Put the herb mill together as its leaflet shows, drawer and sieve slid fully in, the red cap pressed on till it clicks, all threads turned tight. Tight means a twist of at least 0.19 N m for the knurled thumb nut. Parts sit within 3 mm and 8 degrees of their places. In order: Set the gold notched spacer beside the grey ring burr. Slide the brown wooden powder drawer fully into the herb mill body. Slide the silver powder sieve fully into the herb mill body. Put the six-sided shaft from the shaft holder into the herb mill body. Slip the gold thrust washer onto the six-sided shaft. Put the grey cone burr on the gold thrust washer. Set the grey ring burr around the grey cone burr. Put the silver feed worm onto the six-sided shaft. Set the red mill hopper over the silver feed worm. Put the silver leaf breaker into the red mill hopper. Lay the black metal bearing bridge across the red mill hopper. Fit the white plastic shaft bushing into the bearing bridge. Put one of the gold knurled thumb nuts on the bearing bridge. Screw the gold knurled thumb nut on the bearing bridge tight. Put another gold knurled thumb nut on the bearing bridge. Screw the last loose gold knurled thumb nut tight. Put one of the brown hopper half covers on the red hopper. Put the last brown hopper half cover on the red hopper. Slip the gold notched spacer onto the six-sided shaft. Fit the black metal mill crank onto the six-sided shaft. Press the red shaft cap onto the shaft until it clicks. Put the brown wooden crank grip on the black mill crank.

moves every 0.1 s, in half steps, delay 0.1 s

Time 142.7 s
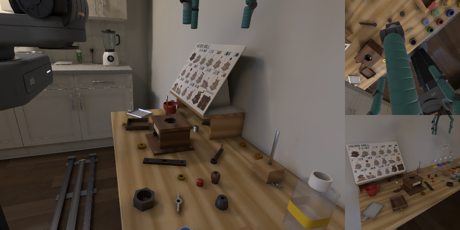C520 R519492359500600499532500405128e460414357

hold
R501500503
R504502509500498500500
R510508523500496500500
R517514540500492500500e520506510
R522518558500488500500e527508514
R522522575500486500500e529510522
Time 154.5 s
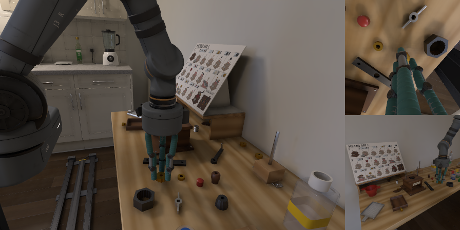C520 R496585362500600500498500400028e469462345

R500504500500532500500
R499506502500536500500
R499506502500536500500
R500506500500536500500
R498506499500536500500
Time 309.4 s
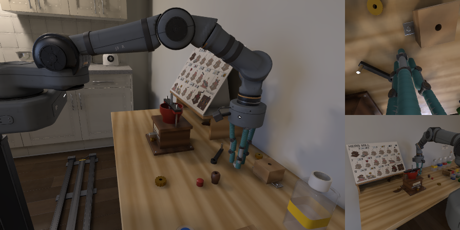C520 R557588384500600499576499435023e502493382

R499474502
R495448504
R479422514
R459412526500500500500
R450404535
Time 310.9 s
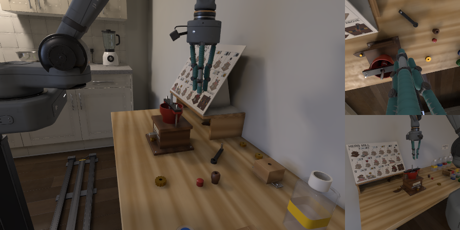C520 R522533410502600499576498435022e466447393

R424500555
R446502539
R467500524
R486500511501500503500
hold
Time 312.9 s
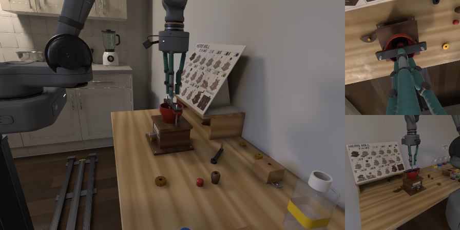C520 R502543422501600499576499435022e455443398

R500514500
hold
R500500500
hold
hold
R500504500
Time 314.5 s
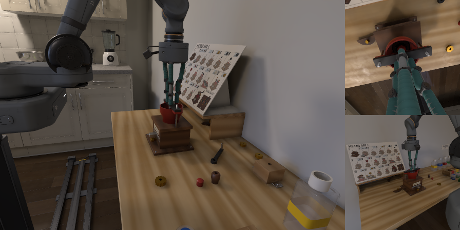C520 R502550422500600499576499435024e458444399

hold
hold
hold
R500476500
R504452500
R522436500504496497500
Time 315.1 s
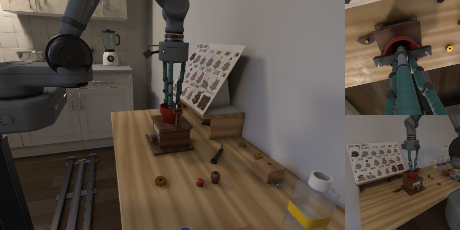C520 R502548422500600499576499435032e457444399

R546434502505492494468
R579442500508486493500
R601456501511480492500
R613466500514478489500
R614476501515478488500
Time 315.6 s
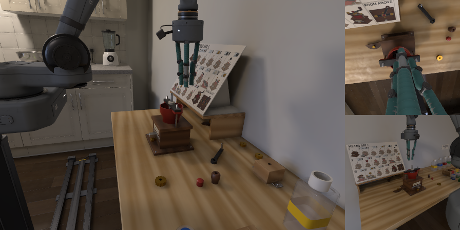C520 R518532422505600505582499443022e461445396

R610500501516476486500
R609528502516476481500
R598558501515478481500
R583578500513478480500
R574590500513480480500
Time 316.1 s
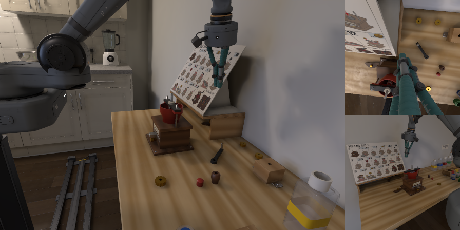C520 R546535422513597521592495462002e479456393

R567594501512480481500
R565596500512482481500
R565598500512482481500
R565596500512480481500
R564592499512482481500
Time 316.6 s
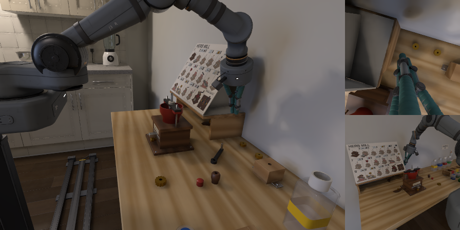C520 R564561423522591534596484479002e493473388

R556580500510486485500
R546564499509488487500
R529542501506492489500
R518526500504496493500
hold
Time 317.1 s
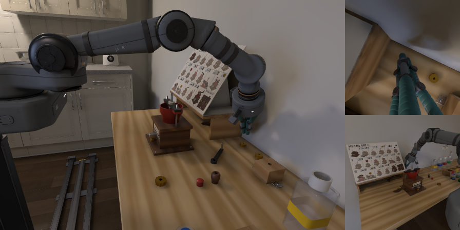C520 R577580423527585545596475490002e502494384

hold
hold
hold
R503516506
R504530513
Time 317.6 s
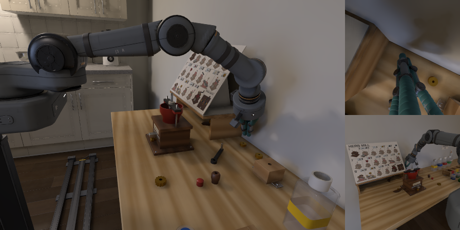C520 R578581423528585545596473490002e503496383

R504532513498498499500
R503524506
R500520500500500500500
R500516500
R500512500
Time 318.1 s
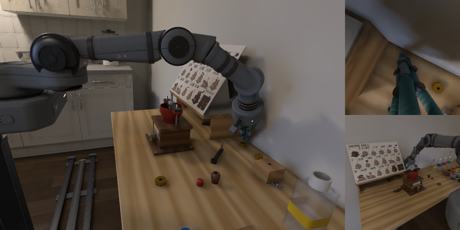C520 R578588425528585545596473491002e504503385

hold
R500500500
hold
hold
R497500494
R490500484
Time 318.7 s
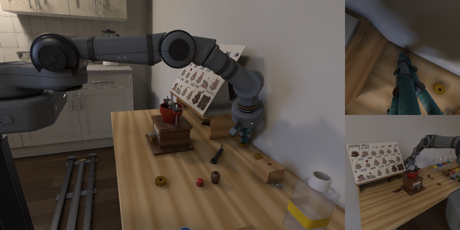C520 R578589425528585545596474491002e504504385

R484500469
R478500459
R476500454
R476500451
R475500449
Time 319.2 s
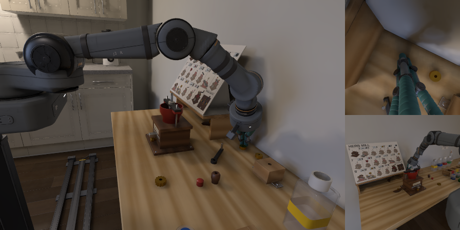C520 R574589417528585545596473491002e502498379

R476500451499500502500
R475502453
R475500453
R476500451
R477502450
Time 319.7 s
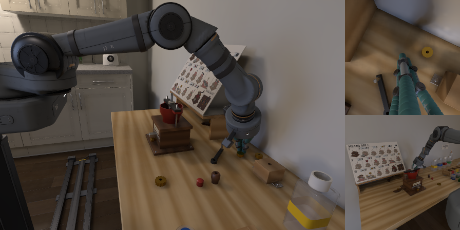C520 R567589404528585545596473491002e499492369

R476502451
R476500454
R480500460
R484502469
R492502485
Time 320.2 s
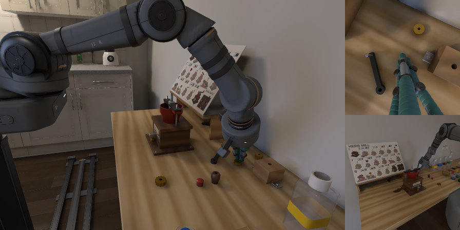C520 R561589391528585545596473491002e496488360

hold
R500500500
hold
R500496500
R500480500
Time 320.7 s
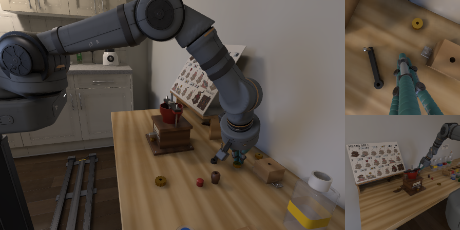C520 R560589389527585545596474491002e495488358

R498462499
R493460492
R491470486497498501500
R492484489483488507500
R492498494468478515534
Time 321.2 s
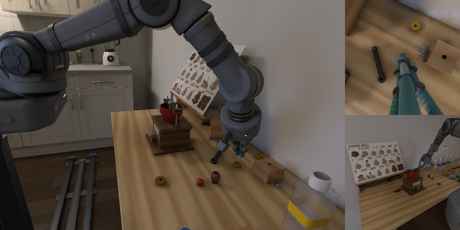C520 R559581387528585544596473492002e493482357

R496504498457472518500
R496506495451470520500
R496506491447470520500
R496506491451474517500
R500504496468484510500
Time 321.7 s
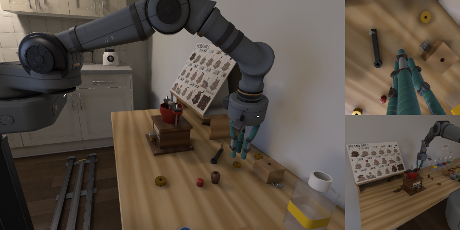C520 R557581385506599514597491523025e499485374

R501502498487494504500
hold
hold
hold
R499500502
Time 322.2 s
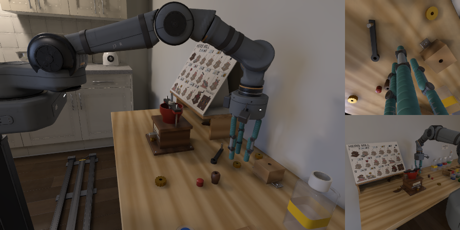C520 R557582384500600500595500530036e501490381

R498510499
R499526497
R501536498499498502500
R502534501
R502524501
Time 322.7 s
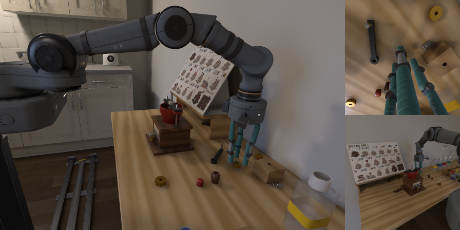C520 R557587384499600500595501531036e502493381

R500510500
hold
hold
hold
R500500500500500500464
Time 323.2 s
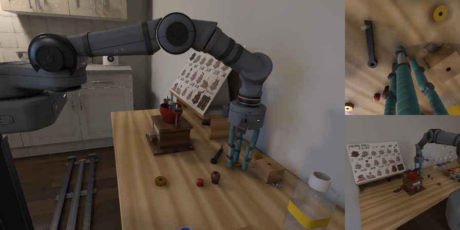C520 R557590384499600499595501531036e503495381

R500500500
hold
hold
hold
hold
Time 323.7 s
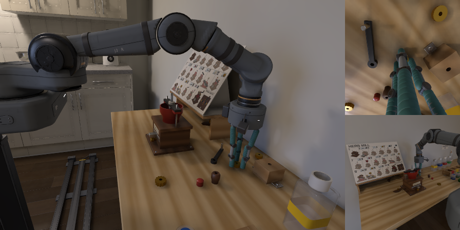C520 R557590384499600499595501531024e503495381

hold
hold
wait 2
R499474502
R495444506500498500500
R476418519500484500500
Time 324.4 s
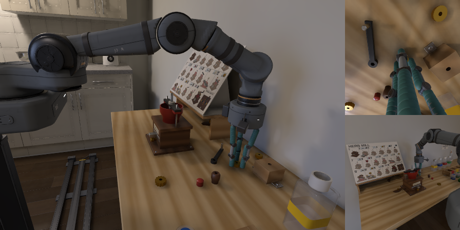C520 R557588385499600500595501531023e502494381

R457406534500470500500
R446400544499462502500
R443402545499460502500
R444400548499458502500
R442398547500458504500
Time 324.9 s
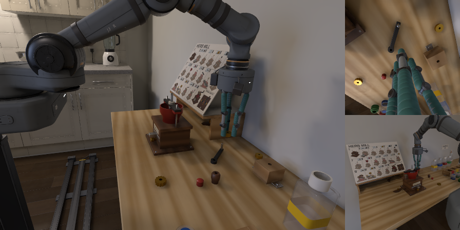C520 R547563394501600499583499555023e491470385

R441400548500458504500
R440402550499458502500
R435412556499456502500
R426428565498452504500
R416460571498452504500e447470520
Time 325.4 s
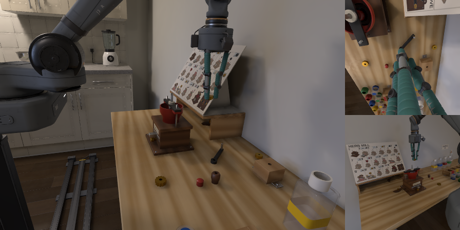C520 R531537407501600500556500583023e475454389

R410490577500452504500
R409516577501456503500
R410532577501458503500
R418536572501462503500
R430530561502468501500
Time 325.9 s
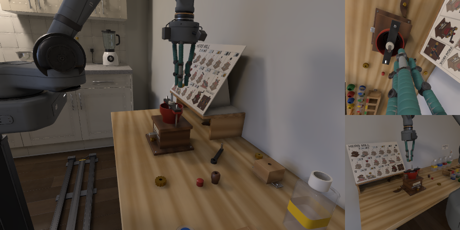C520 R508535427500600499516501599023e461447395

R452520540502478501500
R470512523502488501500
R488506510501494503500
R496502503
R500500500500500500500
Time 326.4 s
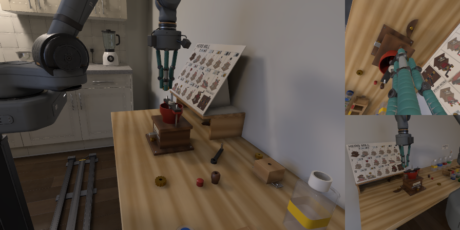C520 R496540437500600499497501600023e456446399

hold
hold
R505510496500490500500
R509522491500482500500
R509524491500484500500
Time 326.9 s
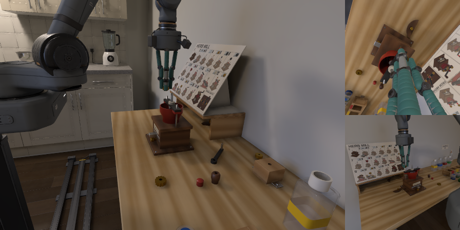C520 R496541437500600499494501600023e457447399

R505518494500490500500
R502516496
R500514500501498498500
R500508500
hold
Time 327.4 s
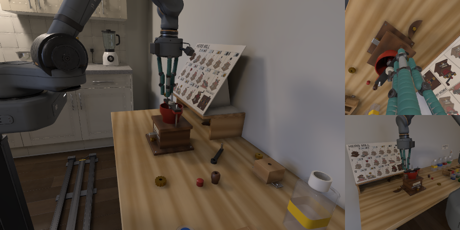C520 R498547436500600499485501599023e458448400

R500500500
hold
hold
R500506500
R500510500
R500508500
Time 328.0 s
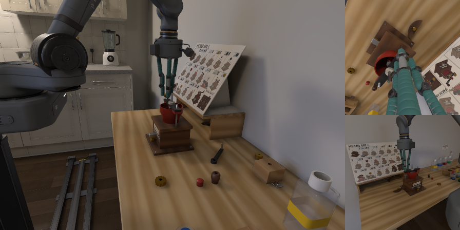C520 R498547436500600500485500599023e459448400

hold
hold
R500504500500548500500
R500504500500598500500
R500504500500616500500
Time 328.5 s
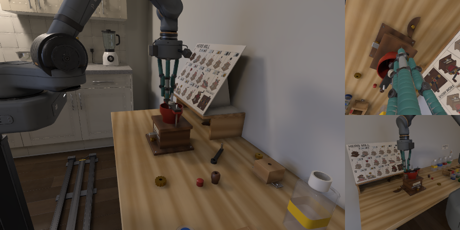C520 R498548436500600500510500600023e459448400

R500504500500618500500
R500504500500620500500
R500504500500618500500
R500504500500618500500
R500502500500618500500
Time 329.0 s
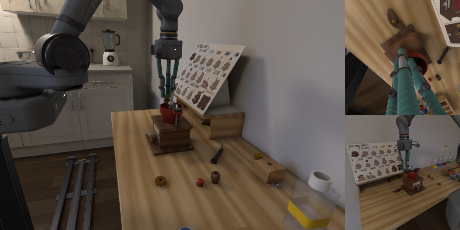C520 R498548436500600499593500537023e458447401

R500502500500618500500
R500502500500620500500
R500502500500618500500e500502500
R500502500500618500500
R500502500500616500500
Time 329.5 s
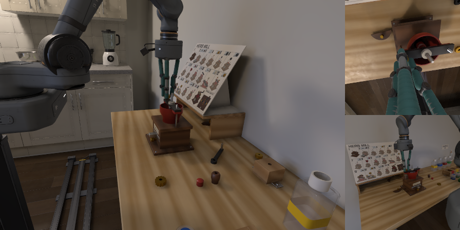C520 R498548436500600499574499433023e458447402

R500502500500618500500
R500502500500618500500
R500502500500616500500
R500502500498618499500
R500502500498618499500
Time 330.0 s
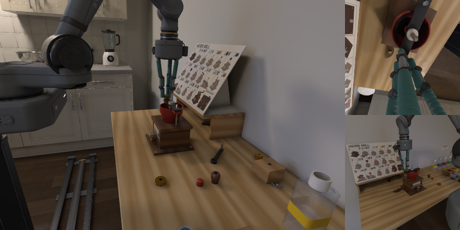C520 R498548436500600499473499404023e458446404

R500502500500616500500
R500500500500618500500
R500500500498618499500
R500500500498618499500
R500500500498616499500e498498504
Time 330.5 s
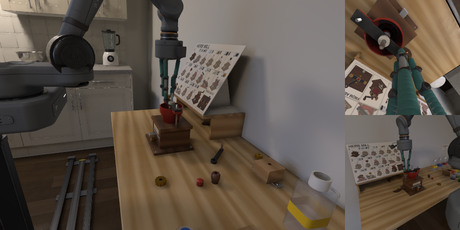C520 R498548436500600499402500481023e456445406

R500500500498618499500
R500500500498618499500
R500500500498610499500
R500500500498568499500
R500500500498524499500
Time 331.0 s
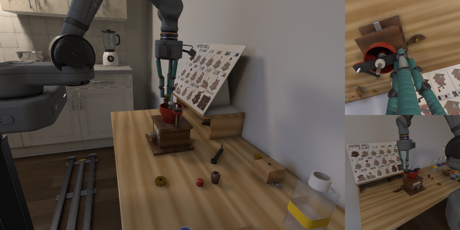C520 R498548436500600499434500575023e455444408

hold
hold
R500500500500500500510
R500500500500500500508
hold
hold
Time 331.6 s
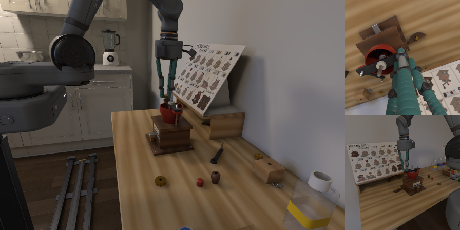C520 R498548436500600499437501577027e455444408

R500500500500492500500
R500500500500452500500
R500500500500408500500
R501500498500388500500
R500500500500386500500
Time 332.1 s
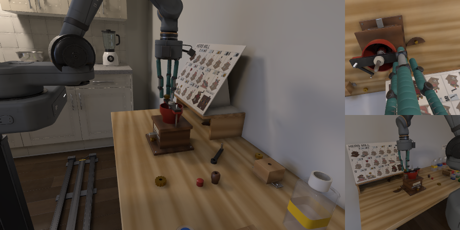C520 R498548436500600499414501550031e456444408

R500500500500386500500
R500500500500384500500
R500500500501382503500
R500500500501386503500
R500500500500386500500
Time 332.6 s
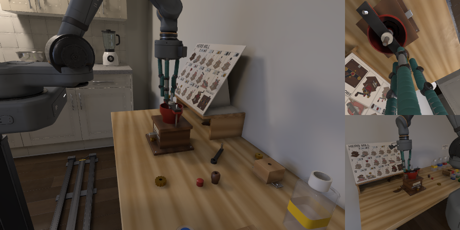C520 R498548436500600499416499446031e457445406

R500500500500384500500
R500500500499384502500
R501500498499386502500
R500500500502386501500
R500500500502386501500
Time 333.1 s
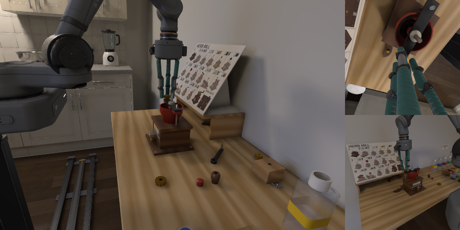C520 R498548436500600498508498400031e457446404

R500500500499384502500
R500500500499382502500
R500500500499384502500
R500500500500386500500
R500500500502384501500
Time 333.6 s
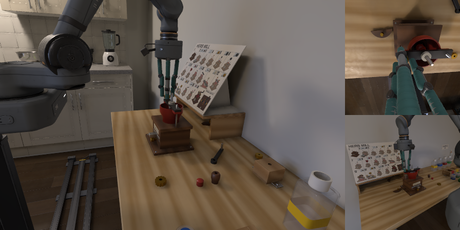C520 R498548436500600499592499461031e458447402

R500500500502384501500
R500500500500384500500
R500500500498384499500
R500500500499384502500
R500500500499384502500
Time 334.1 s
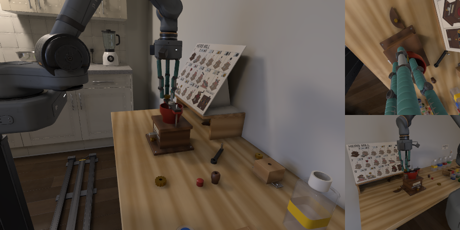C520 R498548436501600499577500564031e458447401

R500500500500384500500
R500500500500394500482
R500500500500432500500
hold
R500500500500496500500
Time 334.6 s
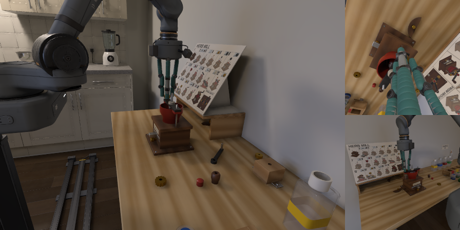C520 R498548436500600499494501600026e459448401

hold
hold
R500500500500510500500
R500500500500550500500
R500500500500592500500
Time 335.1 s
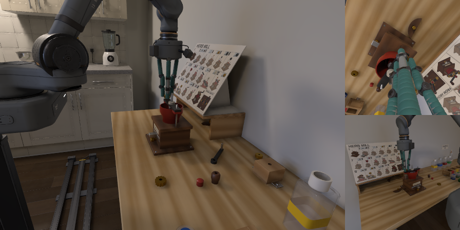C520 R498548436500600499494501600023e459448401

R500500500500612500500
R500500500500616500500e501502498
R500500500500616500500
R500500500501616498500
R500500500500614500500
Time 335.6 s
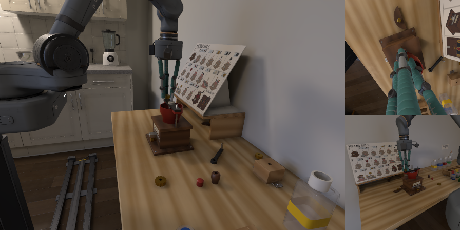C520 R498548436500600499580500559023e459448401

R500500500500616500500
R500500500500616500500
R500500500500614500500
R500500500500616500500
R500500500500616500500
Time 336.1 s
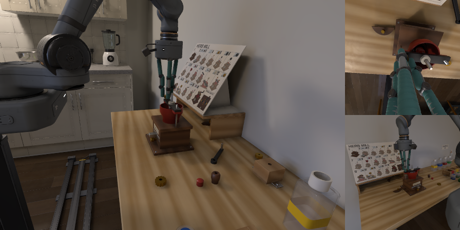C520 R498548436500600499590500456023e458447402

R500500500498614499500
R500500500498616499500
R500500500501616498500
R500500500501616498500
R500500500500616500500e499500502
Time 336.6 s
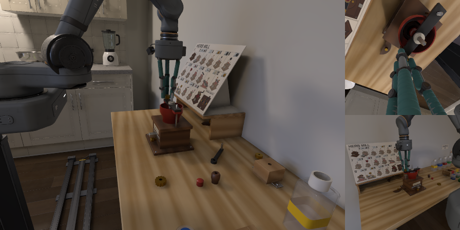C520 R498548436500600499502499400023e458446404

R500500500500618500500
R500500500498614499500
R500500500498616499500
R500500500500614500500
R500500500500616500500
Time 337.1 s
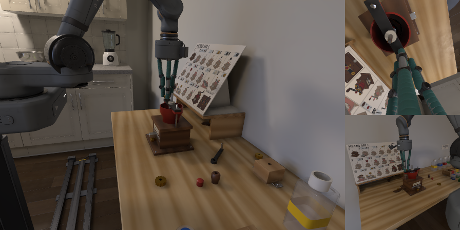C520 R498548436500600499412499452023e457445405

R500500500498616499500
R500500500498616499500
R500500500498614499500
R500500500498608499500e497498505
R500500500498568499500
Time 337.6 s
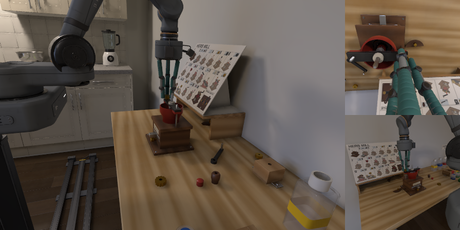C520 R498548436500600499416500555023e455445408

R500500500500524500500
hold
hold
R500500500500500500510
R500500500500500500508
